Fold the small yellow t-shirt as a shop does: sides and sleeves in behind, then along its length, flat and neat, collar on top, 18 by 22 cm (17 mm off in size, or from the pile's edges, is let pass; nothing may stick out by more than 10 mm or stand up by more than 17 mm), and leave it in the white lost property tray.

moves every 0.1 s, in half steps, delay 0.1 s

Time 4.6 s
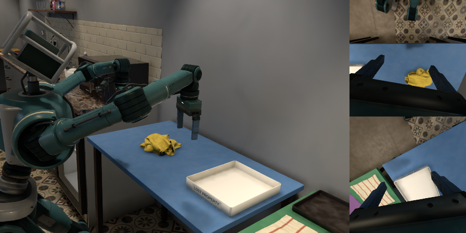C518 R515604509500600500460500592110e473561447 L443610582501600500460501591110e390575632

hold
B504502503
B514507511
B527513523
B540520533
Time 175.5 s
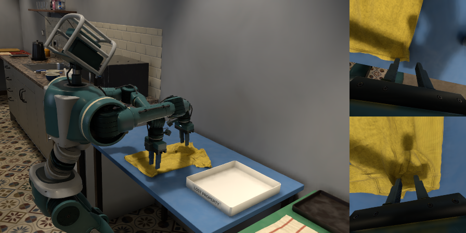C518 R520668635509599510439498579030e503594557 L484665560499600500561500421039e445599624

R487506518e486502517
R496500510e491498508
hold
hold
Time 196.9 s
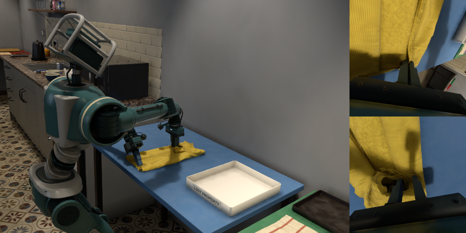C518 R508677640507600505439500579023e493598567 L466675582539576449547436440003e386649655

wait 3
R500496500
R499490501500500500503
R497484503
R496480504
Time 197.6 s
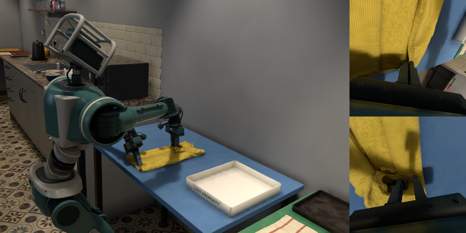C518 R508676640507600505439500579027e493597567 L466675582539577449547436440003e386649655

R497474503
R500468500500500500505e501474496
R506466494e506470494
R507470490
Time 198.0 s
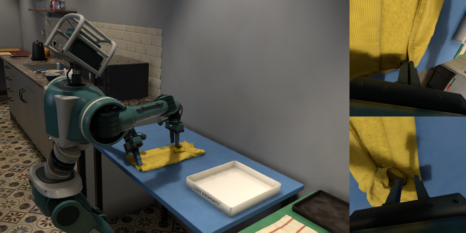C518 R507670641507600505439500579031e494594567 L466675582539577449547436440003e386649655

R511478486
R514486483
R516490482
R516494482500500500503
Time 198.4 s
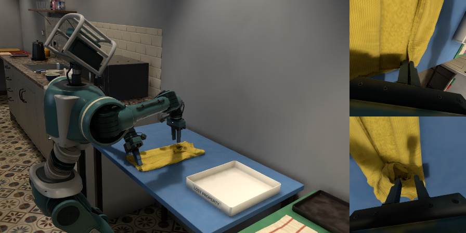C518 R509665638507600505439500579031e496590564 L466675582539576449547436440003e386649655

R513498485
R510500490
R504500496
hold
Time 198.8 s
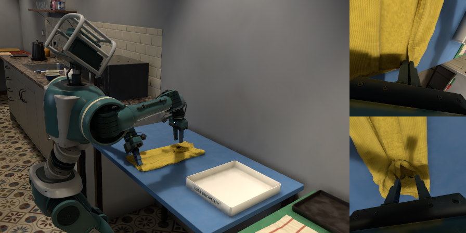C518 R512665635507600505439500579034e499588561 L466675582539577449547436440003e386649655

hold
hold
R500500497501500501500
R500502494501498504500
R503504489503498506500
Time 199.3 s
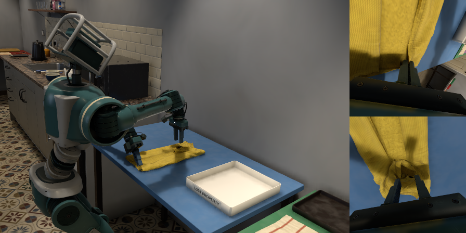C518 R512665635506600506439499579034e499588560 L466675582539576449547436440003e386649655

R502508484503500509497
R500510483504500510500
R500514483503500511500
R499518487504500513500
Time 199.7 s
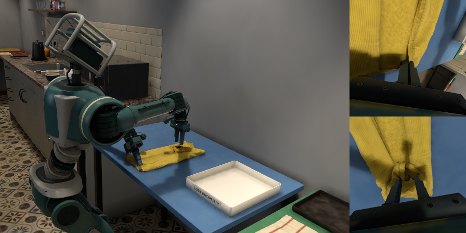C518 R513666632500600508438494578031e503589556 L466675582539576449547436440003e386649655

R499520490504500513500
R500522494504500510500
R500524497503500506500
R499526501
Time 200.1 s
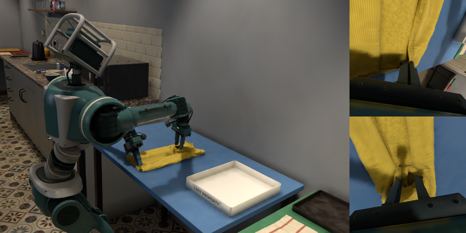C518 R512671630492599511439487578031e505592553 L466675582539577449547436440003e386649655

R500524500
R500520500
R500514500
Re496498507
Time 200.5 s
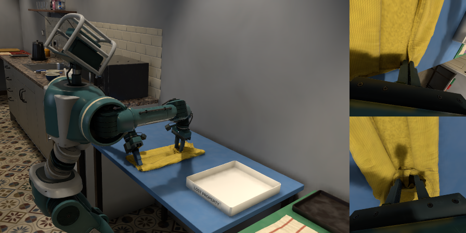C518 R513675630492599511439486578031e505596553 L466675582539577449547436440003e386649655

R500502500499500501497
R500498500
hold
hold
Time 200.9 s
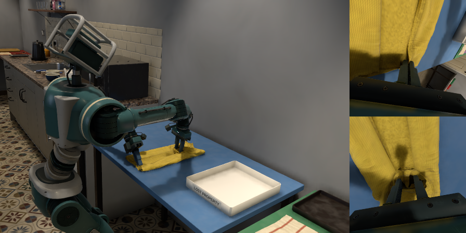C518 R512676630491599510439486578028e505596554 L466675582539577449547436440003e386649655

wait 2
R503502497500500500490
R506502494500500500490
R507502490500500500490
R507502490500500500491
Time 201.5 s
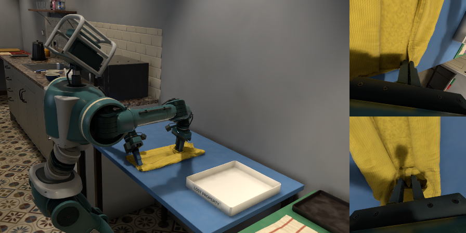C518 R513676629491599510439486578018e505596554 L466675582539577449547436440003e386649655

R506502492500500500493
R504502493500500500495
R504500496
hold
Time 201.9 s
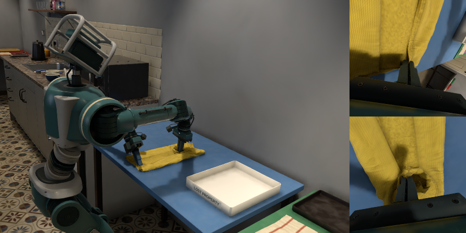C518 R514676627491599510439486578002e506596552 L466675582539576449547436440003e386649655

hold
hold
R499496501
R497494503
R493488507
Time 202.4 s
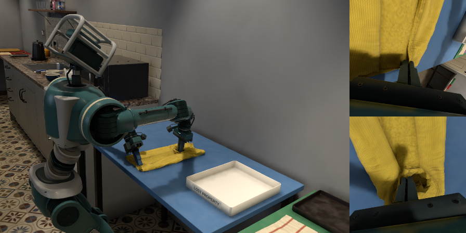C518 R514676627491599510439486578002e506596552 L466675582539577449547436440003e386649655

R490488510
R490488513
R489492514497500497500
R486494517494500494500
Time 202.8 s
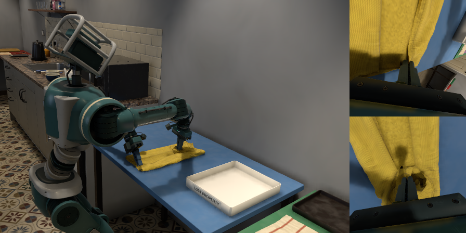C518 R513674629491599510439486578002e506595553 L466675582539577449547436440003e386649655

R481498521490498493500
R484500518490500493500
R487504513492500494500
R493504507494500494500
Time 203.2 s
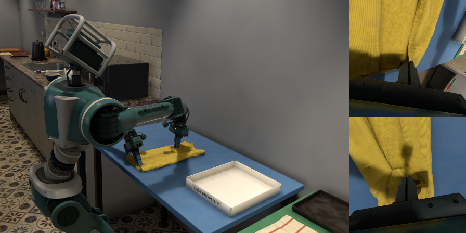C518 R509673633496600505439493579002e501595560 L466675582539577449547436440003e386649655

R494506506494500494500
R497506506496500496500
R497506503496500499500
hold
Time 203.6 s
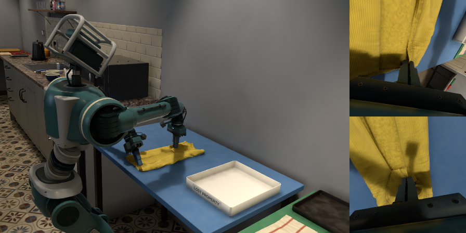C518 R508674634499600501439499579002e497596563 L466675582539577449547436440003e386649655

R500500500499500499500
hold
hold
hold
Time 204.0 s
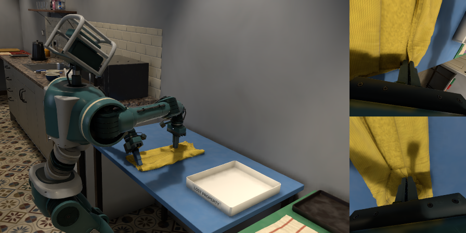C518 R508674635500600500438500579002e496596564 L466675582539577449547436440003e386649655

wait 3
R499504501
R497510503500500500510 L500500500500500500509
R494510508 L503496497
R493506510500500500516 L506494494500500500518
R491502511 L506494494
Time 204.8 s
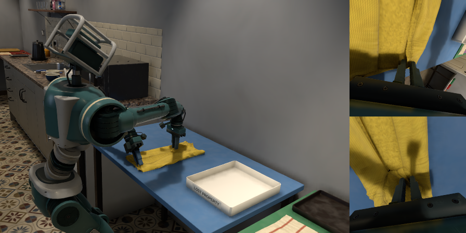C518 R507675636500600500439500579017e496597565 L467675581539576449547435440016e386649655

R493500510 L506496494
R496498507
R496498504 L501498499
R496494504 L494496506
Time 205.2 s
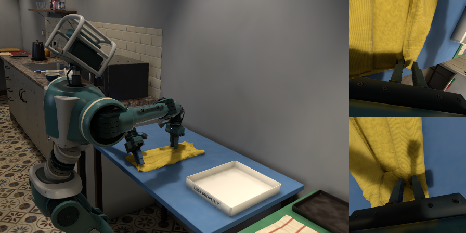C518 R506675637500600500438500579022e494598566 L467674580539577449547436440021e388650654

R493488507 L490494513
R494480508 L486492520
R494474508500500500503e491482506 L481488524501500501503
R497470506 L478476527506500503500
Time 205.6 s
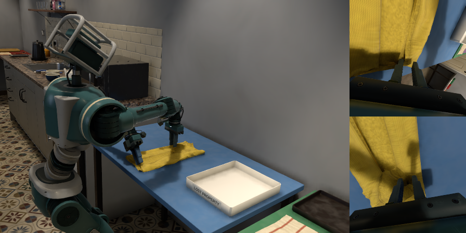C518 R505673639500600500438500579022e493598567 L465672583539577449547436440021e386648656

R499468501 L478466529511500509504
R500470500 L478466532517498514500
R501470499500500500504 L477468534518494519503
R504476496 L478476529515486519500
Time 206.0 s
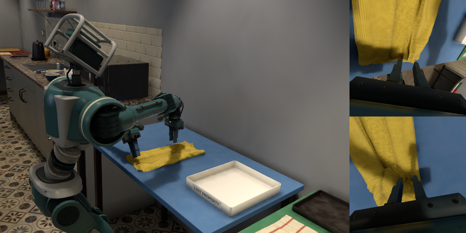C518 R505666639500600500438500579028e493593567 L460666589534583457552445435030e386643660

R507484493 L481484527511480520503
R511492489 L483492522511478520500
R513492487500500500503 L484494521511478520503
R516494485 L486496520511476520500
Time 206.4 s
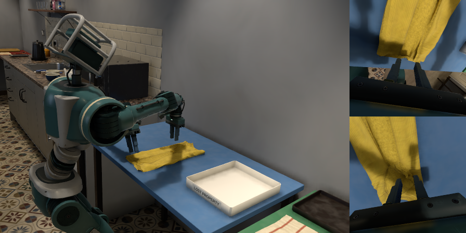C518 R506663637500600500438500579032e494591566 L456663595527591468568459439036e390639662

R517494480 L486496517508476520503
R517496480 L487498515510478519500
R519496482500500500504 L489498514510478519500
R517496483 L489500511510476519500e524486499
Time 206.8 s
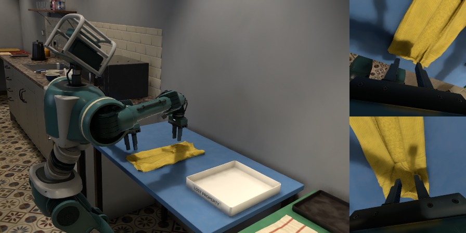C518 R510662634500600500438500579035e498589562 L453662598518596479582473449039e394637661

R519496482 L490500513510474516503e523476506
R517496483e510488487 L491500511510472513500e518470510
R517498483 L490500510508472511500e517468512
R516496485 L491500508507472510500e514466511
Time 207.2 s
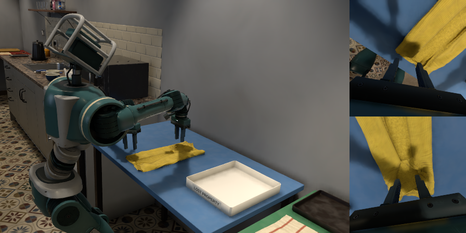C518 R514661630500600500438500579036e501588559 L451662600511599488593485465042e399633662

R516498482500500500503 L491500508507472510500e514468511
R517496483 L491500508507470510500e514476506
R516498482 L491500506507470510503e517478503
R517498480 L493500504507470510500e518470504
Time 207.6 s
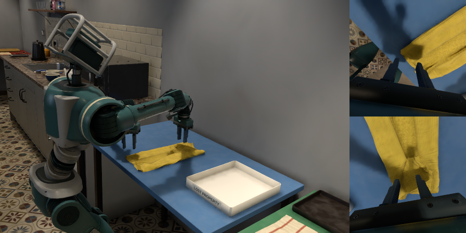C518 R517660627500600500438500579039e503586556 L449663602506600494599493485042e402627664

R517498480 L493500504508472509500e518468504
R514500486 L494500503507478507500e514480500
R510500490 L496500501504484504500
hold
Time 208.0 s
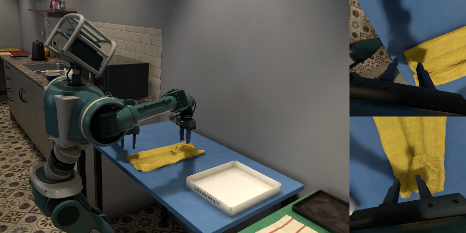C518 R520660623500600500438500579039e505585552 L448663603501600500600499503045e405621664

hold
hold
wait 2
R496500490500492500500
R490498479500484500503 L500502500500498500500
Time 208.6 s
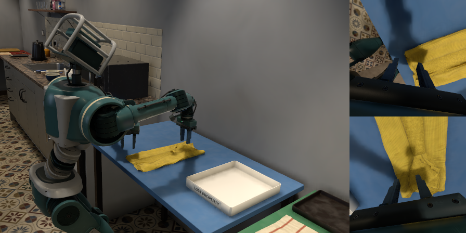C518 R520660623500600500438500579039e505585552 L448663603500600500600500505045e406621664

R485498464500474500500 L500502500500496500500
R481498457500468500500 L499504501500496500500
R478498454500464500500 L499504501500496500500
R479498456500464500500 L499504499500496500500
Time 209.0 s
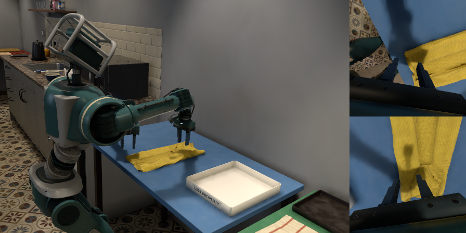C518 R517660615500600500424500565042e509582545 L448663603500600500600500507045e406622664

R478498457500464500500e513482462 L499502499500494500500
R476498459499464501500e510482465 L499502499
R474500459499466501503e509484466 L499502501500496500500
R474500461500466500500 L499504501500496500500
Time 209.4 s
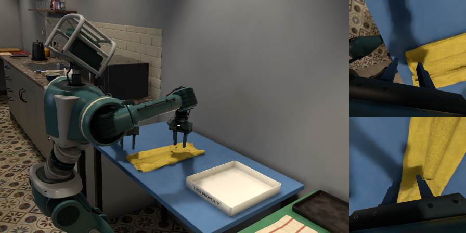C518 R512659606500600500410500543042e512579537 L447664603500600500599500510045e405622664

R472500463500464500500 L500504500500494500500
R471500467500464500500 L499502499
R468500470500464500500 L499502499500496500500
R466500471499464501503 L500502500500496500500
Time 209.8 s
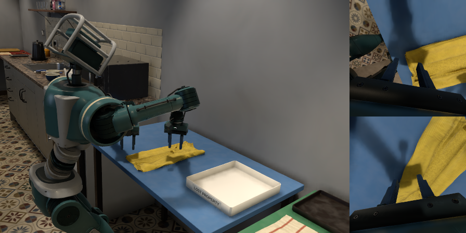C518 R507660599500600500402500519045e514577530 L447664603500600500599500514045e405623664

R468500473499466501500 L500502500501496499500
R468502473500466500500 L500502500501496499500
R469504471500466500500e502492484 L499502499501496499500
R469504471500464500500 L499502499500494497500
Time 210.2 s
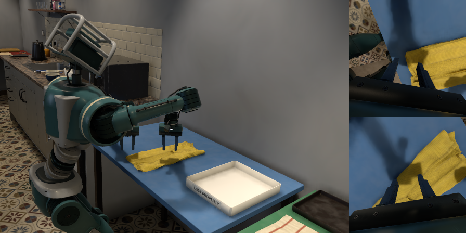C518 R500660593500600500400500493048e515576526 L447665603501600500599499517045e405623664

R468502473500464500500
R468502473500464500503 L500502500500496497500
R466504471500466500500 L501502499501496499500
R466506471499466501500 L499504499501494499500
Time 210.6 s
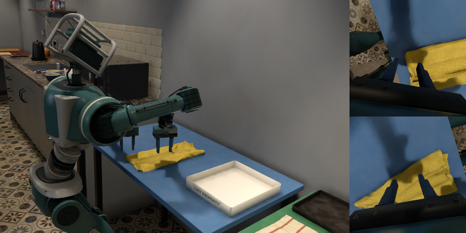C518 R493660587500600500405500468051e516575522 L447665602503600500598497520045e404623664

R464506471499464501500
R464506471500464500503e499494493 L500502500500496497500
R462506470500464500500 L501504499500496497500
R461508468500466500500 L499504499501494499500
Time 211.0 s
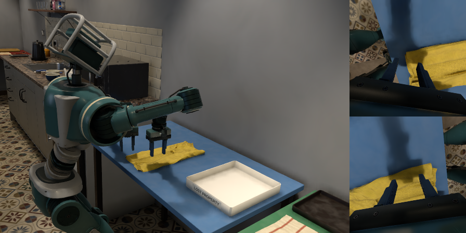C518 R486662581500600500416500445054e516575520 L447666602504600501597496523045e404624664

R458510468501466499500 L499506499501494499500
R455516468503466497500 L499508499500494497500
R450526468504466496500 L500512497500494497500
R448536470506466494500 L500514497499494499500
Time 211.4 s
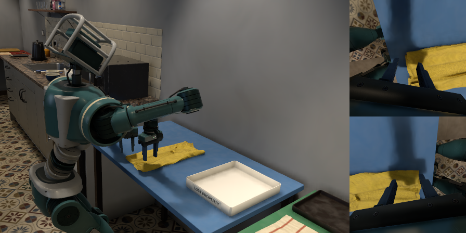C518 R477664575501600502433502426054e516575519 L447667602506600502596494528045e404625664

R456534475506472494500e500510525 L501512499
R471524484504482499500e498508518 L500510500501496499500
R483512491503492500500
hold
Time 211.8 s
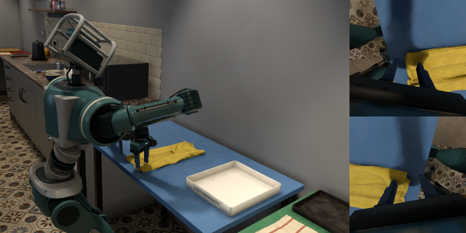C518 R469670570503600506447507416054e516578524 L447670602506600502595493531045e403627663

R500500500
hold
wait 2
R501504501 L500504500
R501508501 L501508501
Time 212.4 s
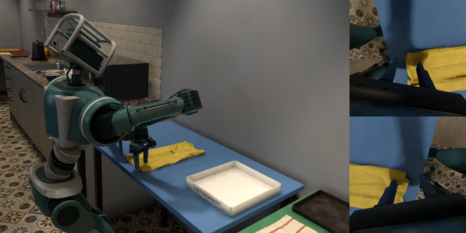C518 R468671570503600506447507416054e516578524 L447670602507600502595493531045e403627663

R501512501 L500512503
R501516504500500500497 L500516503
R503520506500500500497 L503518503
R503522506 L503520503
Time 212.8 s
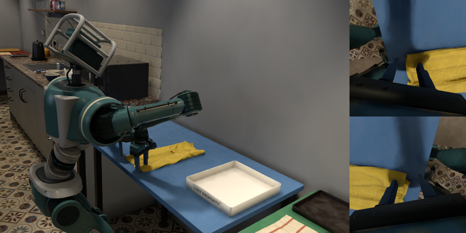C518 R469673571504600506447507416051e516580525 L447672602507600502595493531045e403628663

R503520503 L503520503
R503518503 L501518501
R503514503 L501514501
R503510503 L501510501
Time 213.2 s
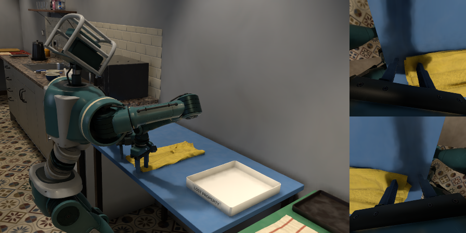C518 R469678572503600506447507416051e516583527 L448676602507600502595493531045e401629663

hold
L500502500
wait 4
R500502500 L500502500
hold
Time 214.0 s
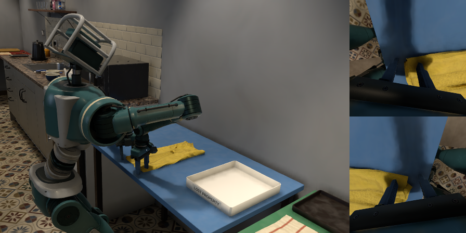C518 R470678572503600506447507416051e517584527 L448677603507600502595493531045e401630663

R499504501 L500504500
R499504501 L500504500
R500504500 L500504500
R500504500 L500504500
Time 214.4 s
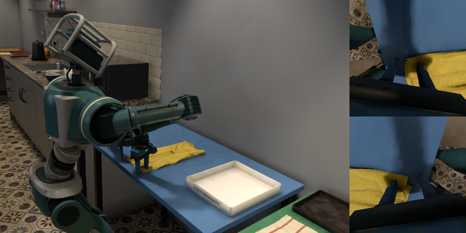C518 R469679572504600506447507416051e516584527 L448678603507600502595493531045e401630663

hold
hold
R501502501500500500490 L501502501499500501490
R504502507 L506502503
R507502510500500500484 L508502503500500500482
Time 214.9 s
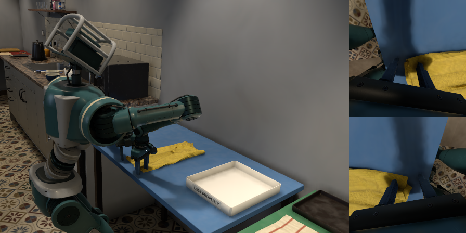C518 R469679572504600506447507416047e517585528 L448678603507600502595493531043e401630663

R507502510 L508502503
R506502509499500501488 L508502503499500501490
R506500509 L510502502
R506502509500500500490 L508504503500500500491
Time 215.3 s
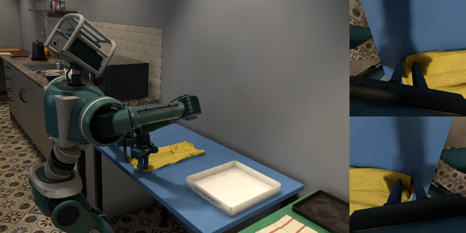C518 R471679574504600506447507416022e516585528 L450678603507600502595493531017e401630663

R507502510500500500490 L510502504
R507502510500500500494 L510502504
R507502510500500500495 L510502504500500503495
R504504507 L508502503
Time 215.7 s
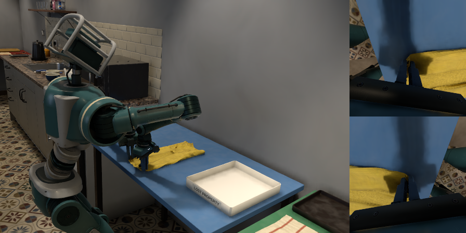C518 R472679576504600506447507416004e516584528 L452677604507600502595493531007e402630662

L504504501500500500500
R500502503
hold
hold
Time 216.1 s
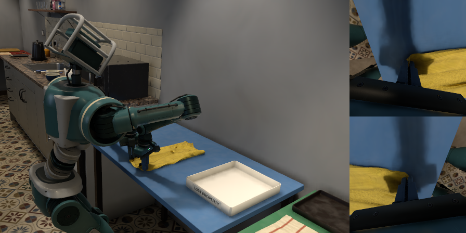C518 R473679577504600506447507416003e516584528 L453677604507600502595493531004e403630662

hold
R501500501 L501500501
R501494501497500500500 L501494501501500501500
R503486500 L500488500
R501480501497498500500 L500480500503500503500
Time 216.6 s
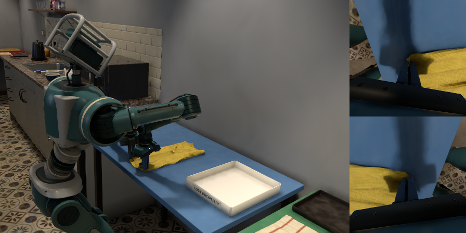C518 R473678577504600505447506416003e516584529 L453677604506600502595493531004e403629662

R501472501497498500500 L500472500501500504500
R503464503496500499500 L500466500501500504500
R503460500 L501460501500500503500
R503458500497502503500 L500458500499500504500
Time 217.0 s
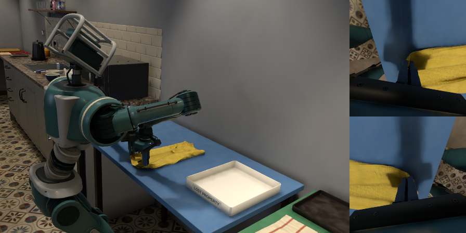C518 R473672578504600503447505415003e516580528 L453671604504600503595495531003e405627662

R500454500 L501454499
R501450501497504503500 L503450500499500504500
R500450500496504504500 L501448501497500503500e513462507
R501448501 L501448501496500504500e513444513
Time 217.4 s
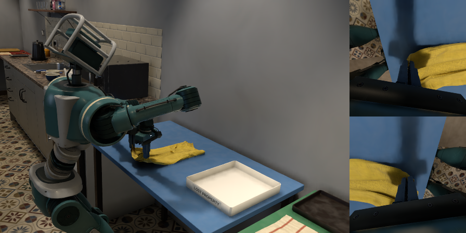C518 R473662578502600501445502416003e515575524 L453661604501600502595498531003e408623662

R501446501497502503500e492468483 L501446501e513434513
R501446501499504501500 L504444501e513436507
R504446504 L506444503499498501500e507432510
R506448503500504500500 L506448503e504432507
